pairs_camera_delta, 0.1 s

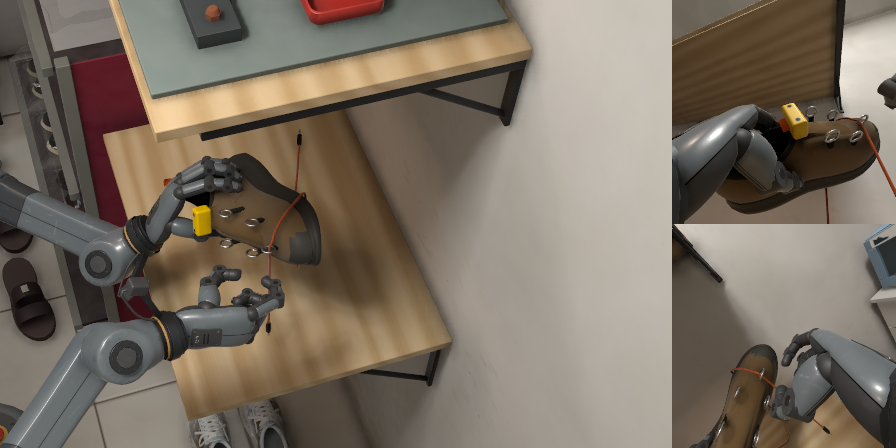R -113 73 1536, 34 -60 73, 93 34 -16, 16, tips 18 24 108, 26 69 109, 6 44 75, -13 40 67. L -151 -28 1650, 100 -1 6, -2 86 52, 58, tips 17 -9 124, 27 -82 125, 6 -86 125, -16 -88 121. Camera 1558, 5 -59 -81

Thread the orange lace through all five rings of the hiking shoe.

R: position x=+2 y=+7 z=+35 rotation rx=+0.2 ry=+1.3 rz=+1.2 grip=+1 thumb thumb_x=+0 thumb_y=+0 thumb_z=+0 index index_x=+0 index_y=+0 index_z=+0 middle middle_x=+0 middle_y=+0 middle_z=+0 ring ring_x=+0 ring_y=-1 ring_z=+0 | L: position x=+0 y=-1 z=-1 rotation rx=-0.1 ry=+0.3 rz=-0.2 grip=-15 thumb thumb_x=+6 thumb_y=-51 thumb_z=-16 index index_x=+0 index_y=+28 index_z=-6 middle middle_x=+0 middle_y=+15 middle_z=-2 ring ring_x=-5 ring_y=+6 ring_z=+0
